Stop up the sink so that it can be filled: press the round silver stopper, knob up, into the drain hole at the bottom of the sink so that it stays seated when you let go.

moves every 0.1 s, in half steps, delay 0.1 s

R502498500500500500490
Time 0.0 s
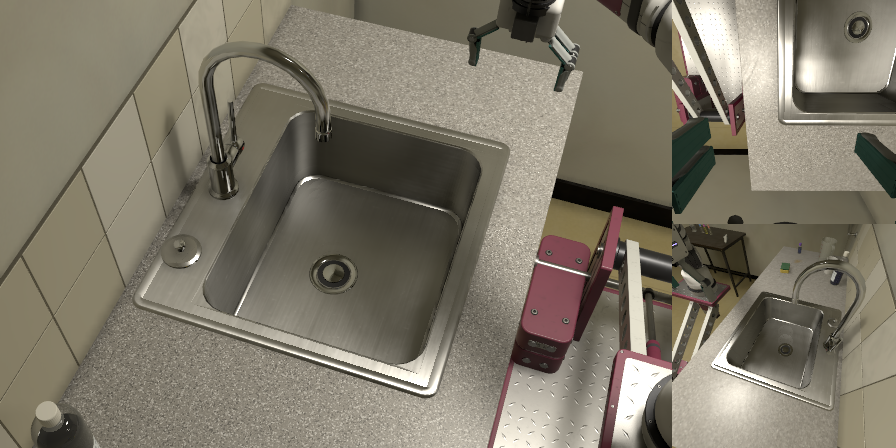C553 R572726491500600500406500533120e613663414

R492500485500504502500
R479504461498512504483
R461508437497520508500
R449512423495526509489
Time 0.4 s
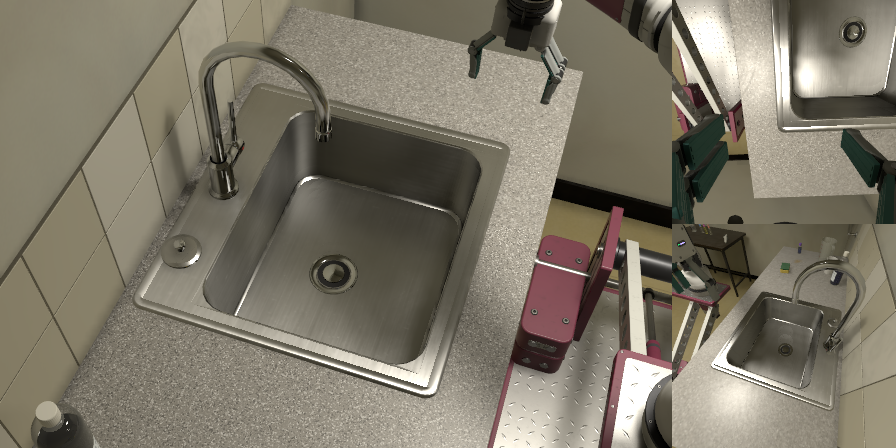C553 R568727486498600499408498539101e614662411

R442512414495530509500
R436516412495532509489
R430518413495532511500
R427518418495532511489
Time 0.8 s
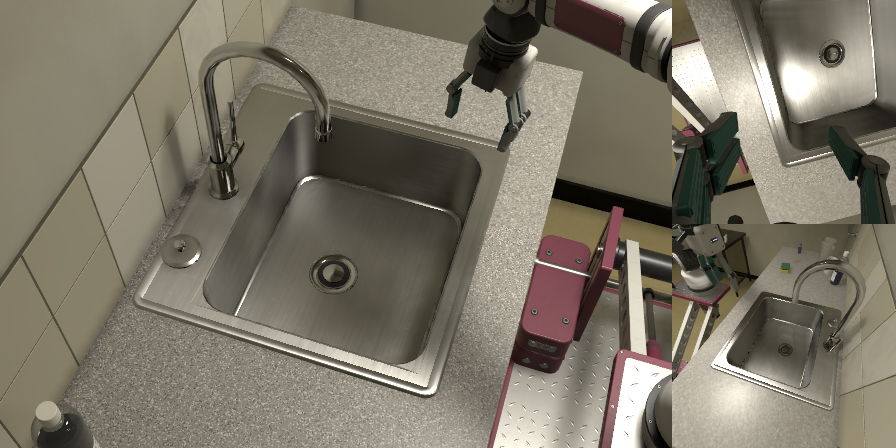C553 R555731467490599498419494559081e616659402

R423520422495532511500
R419522425493532511489
R414524433493530511500
R413526441495530511489
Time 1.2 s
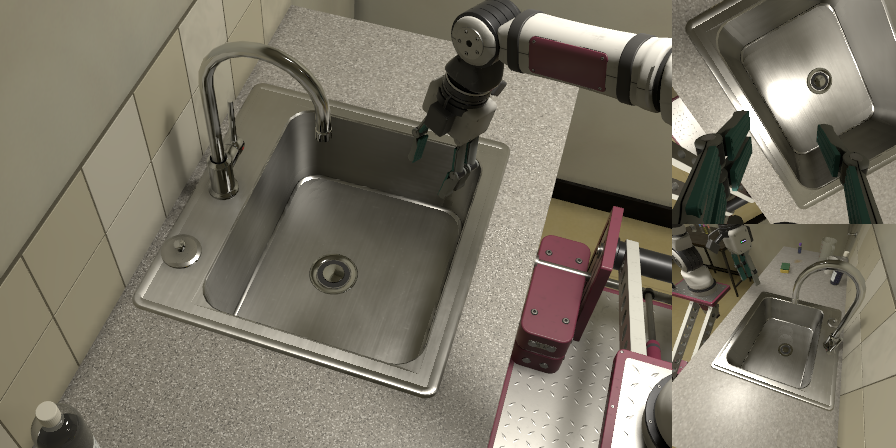C553 R537736451481598497436491577061e614658396

R406528446495532511500
R403528454495532511490
R400530463494532513500
R397532473494532513495
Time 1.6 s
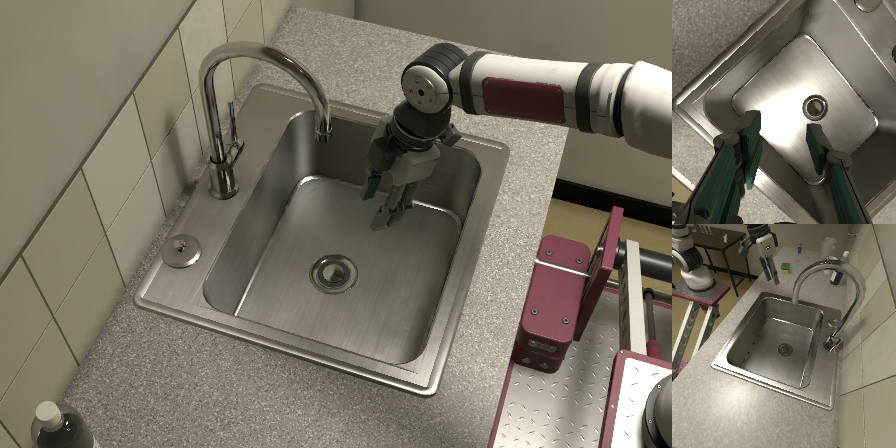C553 R516743439473596498457490590041e606660396

R395532483495532511500e436530512
R396534493495532511500
R397534505496532514500
R394534511496532514500
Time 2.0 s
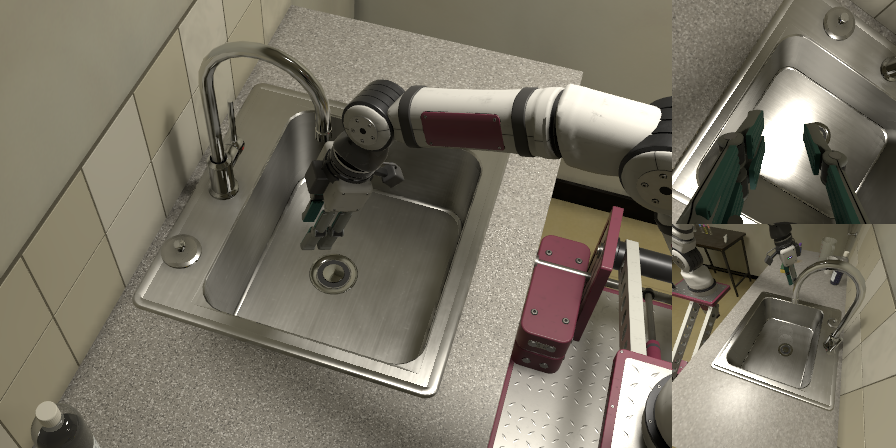C553 R494751436466594502481491598037e592666398

R395534519497532512500
R396534527495530511500
R399534536494530513500
R400534542496532514500
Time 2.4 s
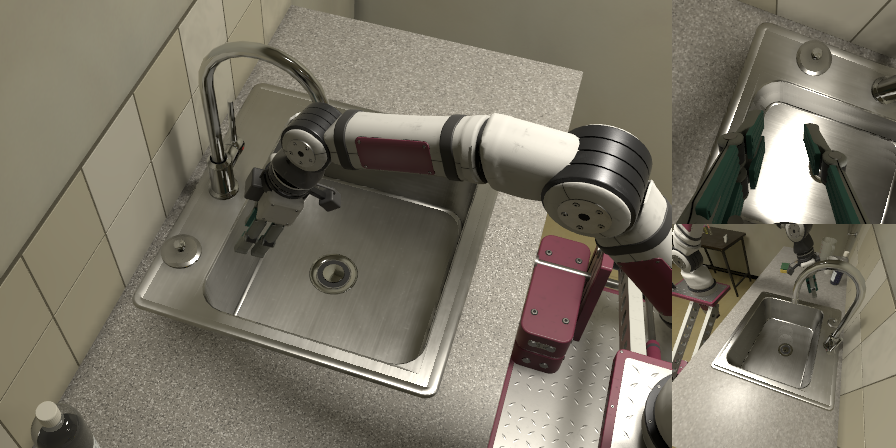C553 R471759440459591507504494600037e575679399

R408530543497530512500
R420526541497526510500
R435520540499524510500
R449516534499518508500
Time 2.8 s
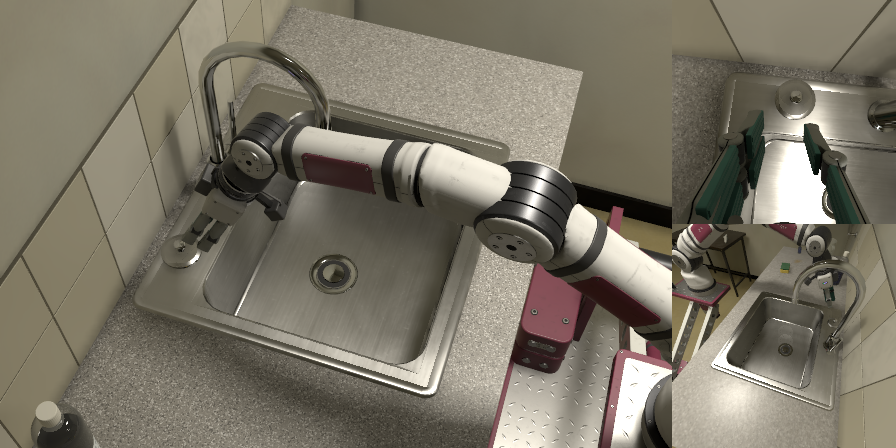C553 R452766448455588513526499597037e559697403

R469508524499510506500
hold
hold
hold
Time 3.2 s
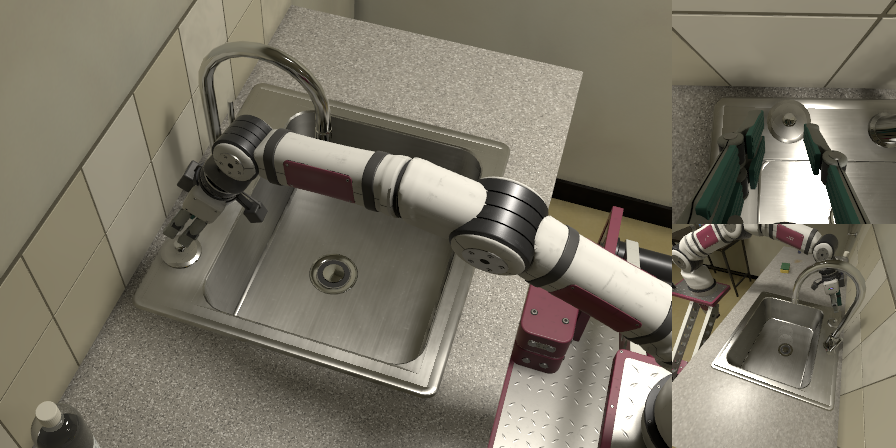C553 R446768452454587516532500595037e554708405

hold
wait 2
R504492502
hold
hold
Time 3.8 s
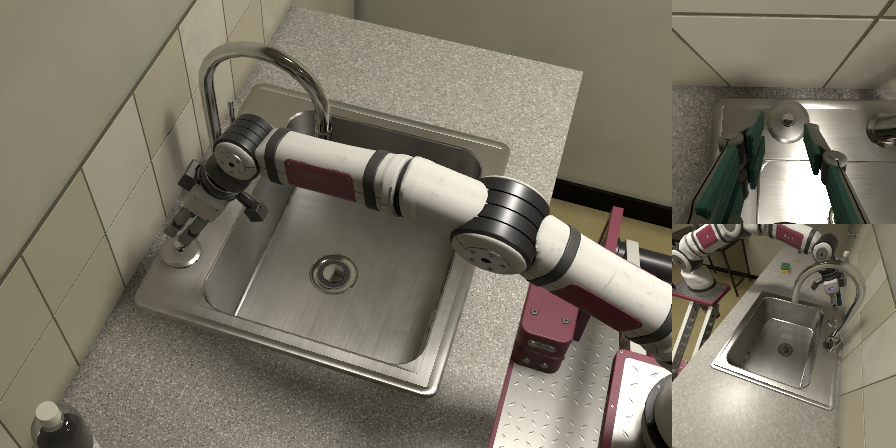C553 R446768452453587516532500595037e554707405

hold
R498510504
R491524507
R485538510
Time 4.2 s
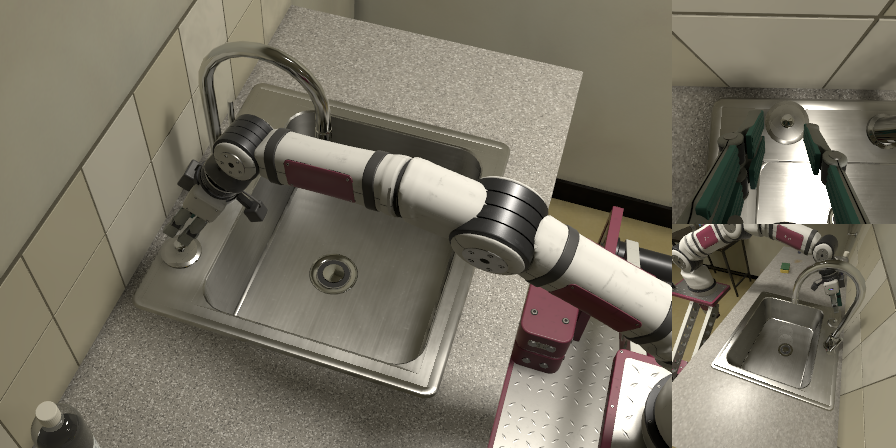C553 R445769453453587516532500595037e554708406

R482542512
R484544512
R487542510
R489534505
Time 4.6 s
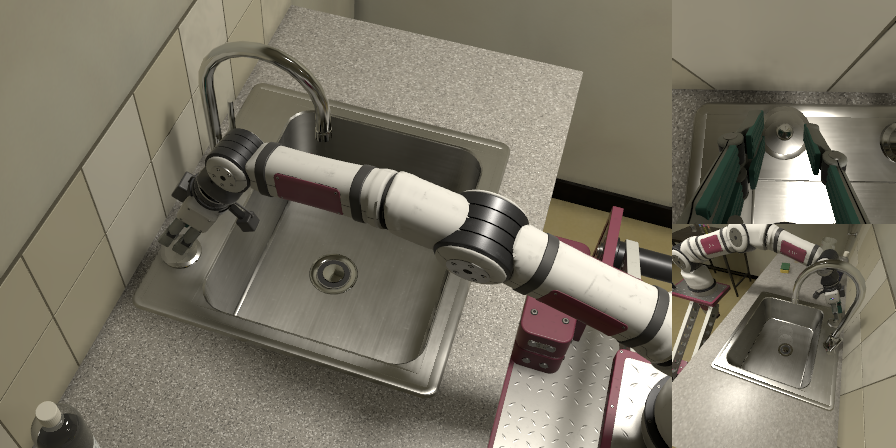C553 R441779455454587516532500595037e550718409

R494526503
R498516502
R500510502
R500502500
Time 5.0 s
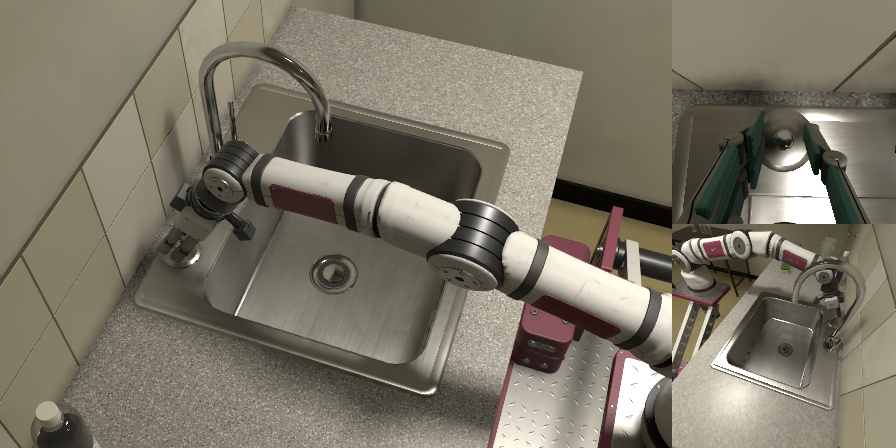C553 R440785456453587516532500595037e548724410

hold
hold
R502496500500502500463
hold
hold
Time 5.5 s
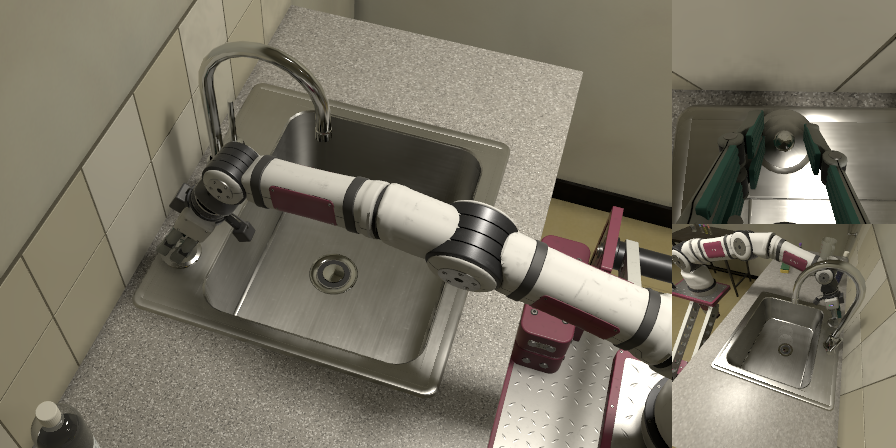C553 R440786456453587516532500595034e548725410

hold
R504494500
R512484499
R522470499
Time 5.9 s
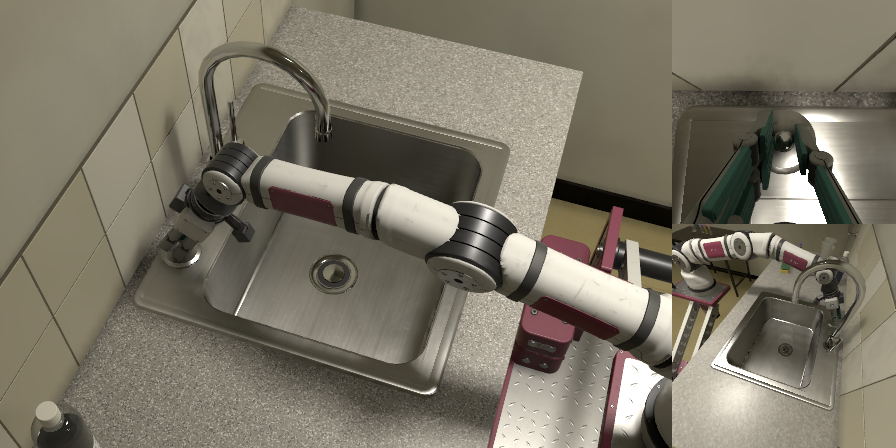C553 R440786456454587516533500594020e548725410

R537456496
R555454493
R576466487
R595482482
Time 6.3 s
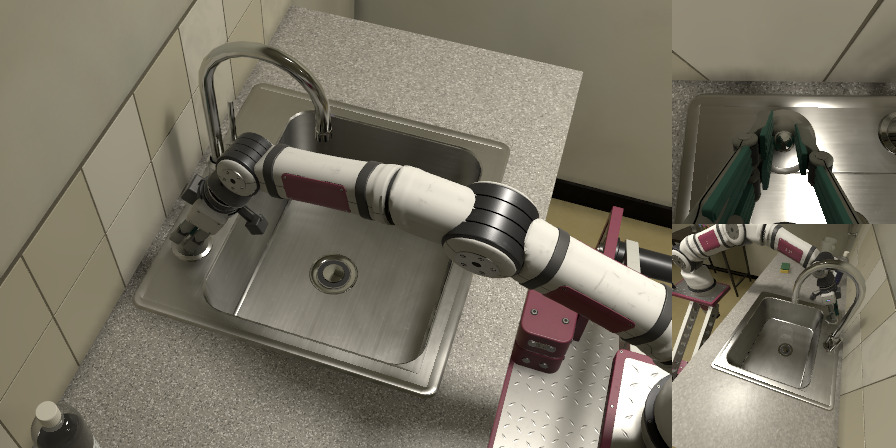C553 R447779455453587516533500595020e553709407

R605498481
R607510485
R603528499
R595542514
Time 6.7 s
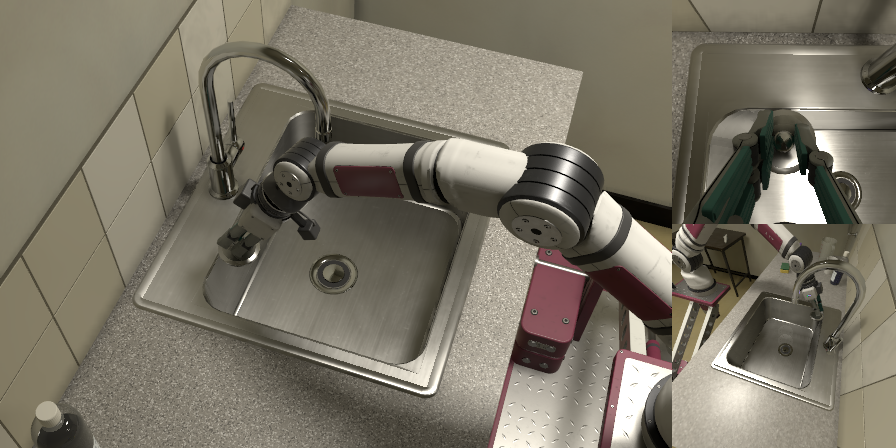C553 R468778451453587517533500595020e567688402

R586556525
R578562534
R570566539
R565570542
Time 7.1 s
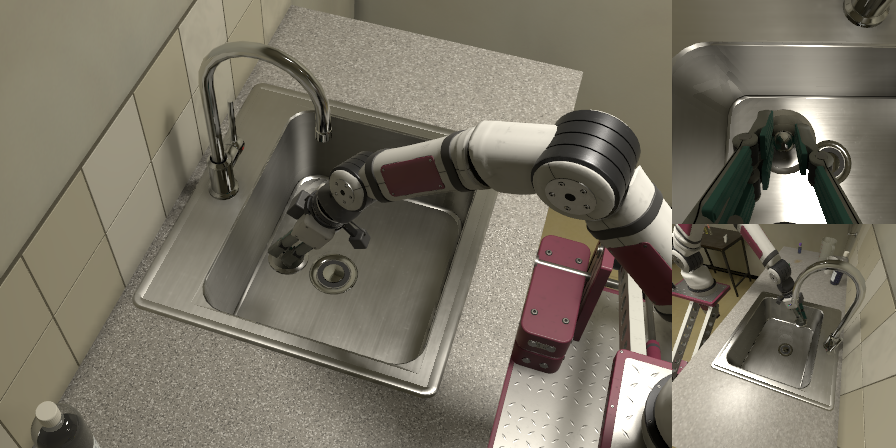C553 R486789455453587516533500594020e575682410

R561574546
R557574547
R549564544
R542554537
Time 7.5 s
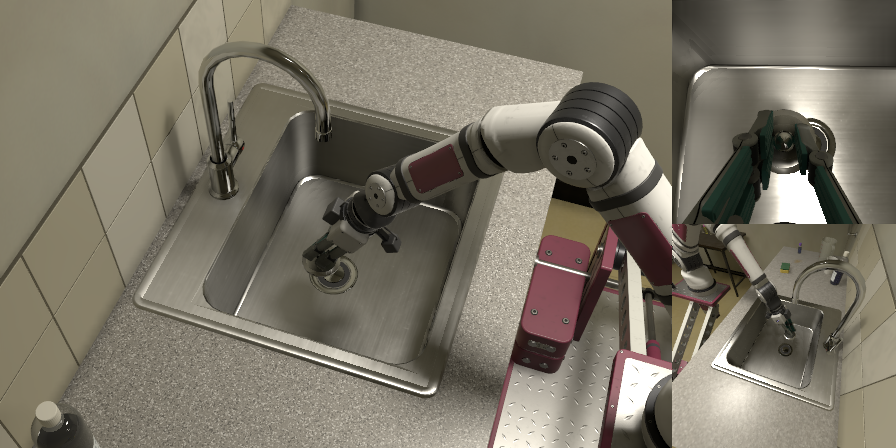C553 R499806465454587516533500594020e579687425

R535544528
R526532521
R515516512
hold
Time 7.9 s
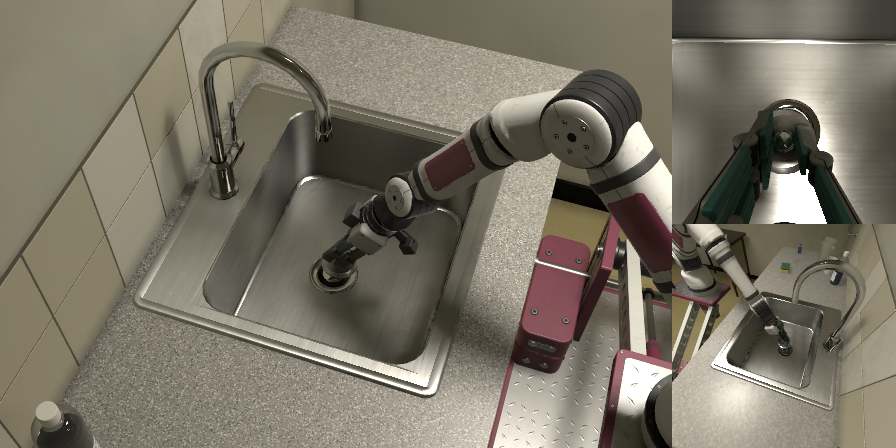C553 R506816471454587516533500594020e583693436

hold
hold
R494510503
R485526506
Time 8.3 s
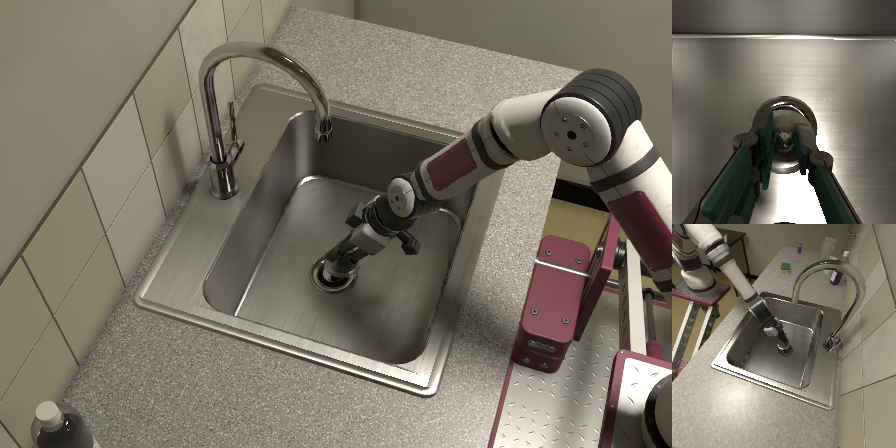C553 R507817472454587516533500594020e583694437

R483536508
R485534508
R491530505
R498522502
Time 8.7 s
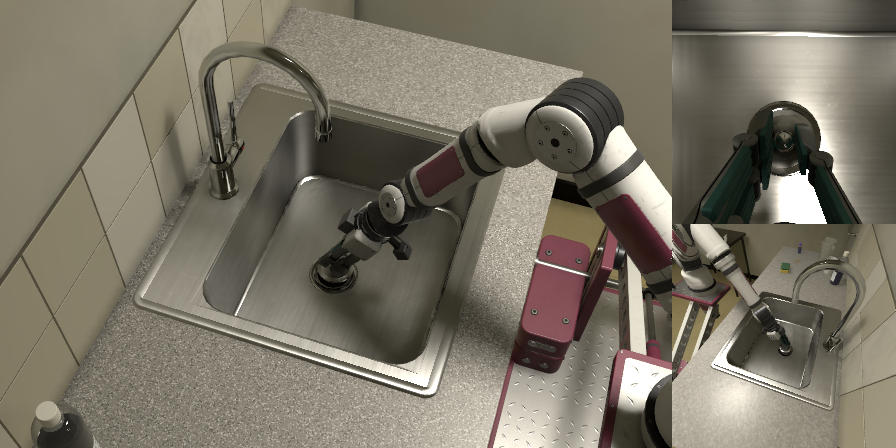C553 R503824473454587516533500594020e579701440

R500514500
R502512500
R502510500
R502512500
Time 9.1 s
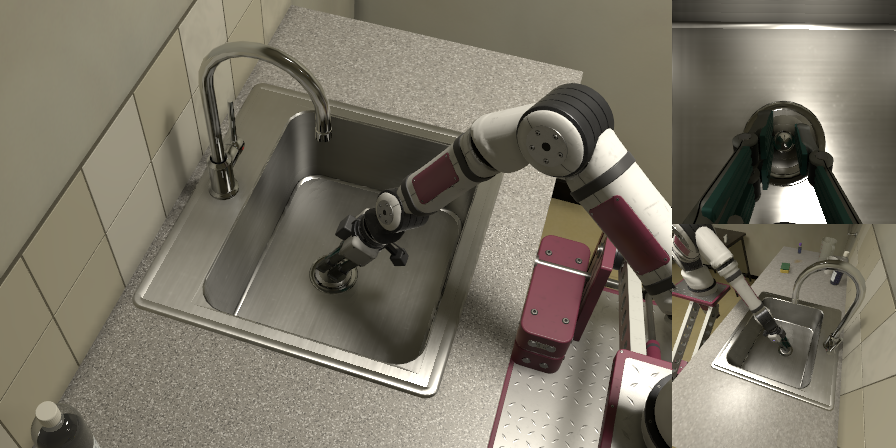C553 R503829474454587516533500594020e578704441

R502514498500498500500
R502518498
hold
hold
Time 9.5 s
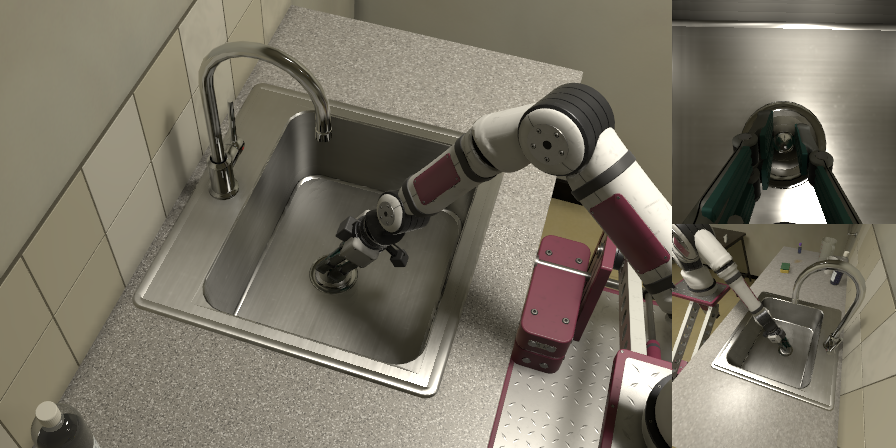C553 R503830474453587516532500595020e579705443

R504506499
R504500499
R504498499
R504498499500500498518
hold
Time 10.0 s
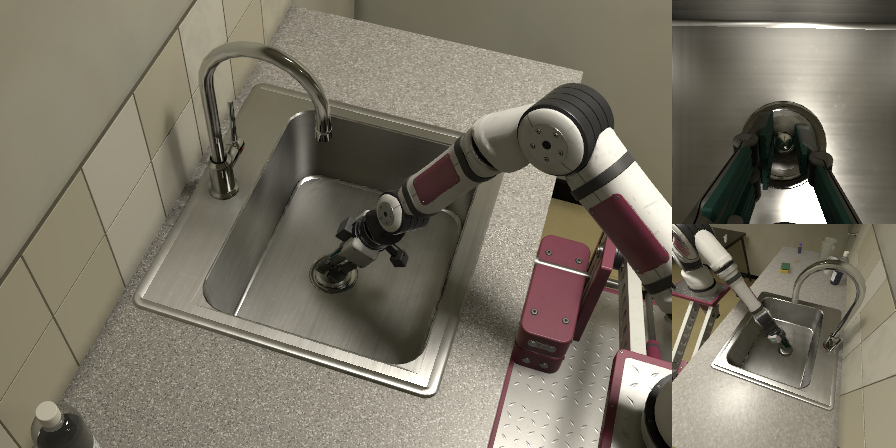C553 R503830474453587516532500595019e579705443

hold
hold
R502496498498502500521
R504486499
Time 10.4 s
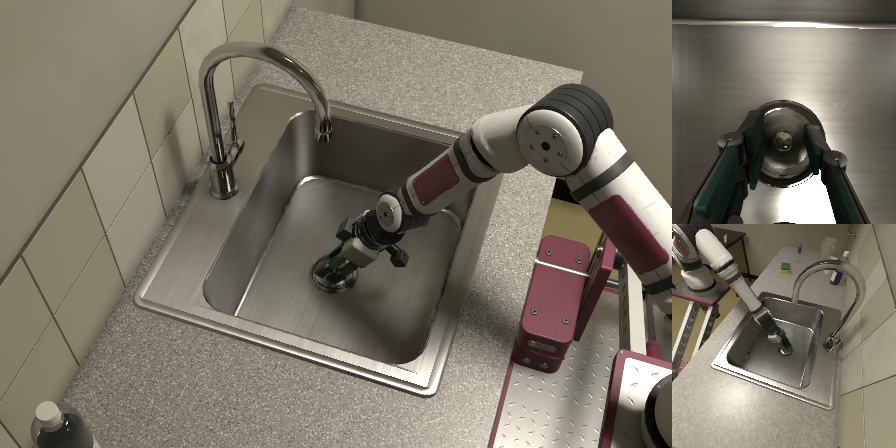C553 R503830474453587516532499595037e578705442

R506472499500500500532
R512456498
R519444494500500500533
R531430492
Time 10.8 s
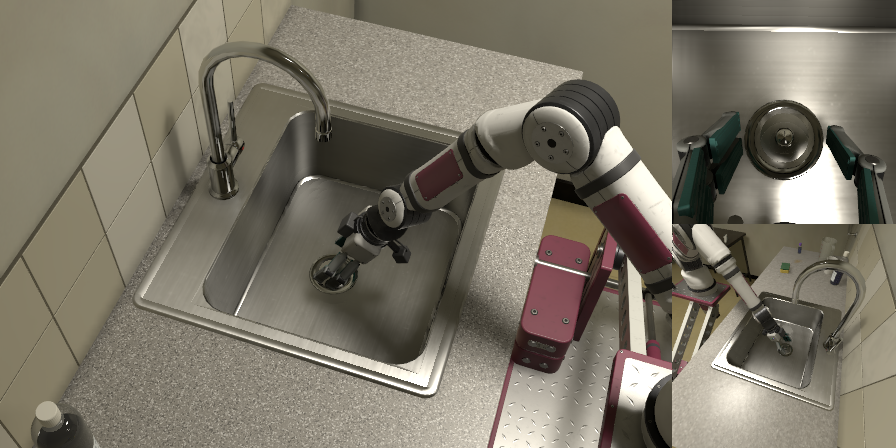C553 R504825473454587516532500595080e580701440

R540420487500500500529
R546416486
R546418486
R546418488
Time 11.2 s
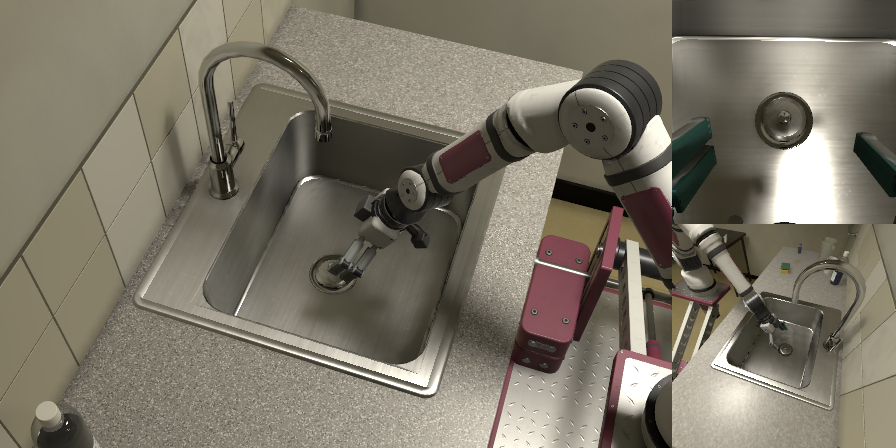C553 R512809470453587516532500595120e589687435

R544420485
R540426487
R534438488
R527452491
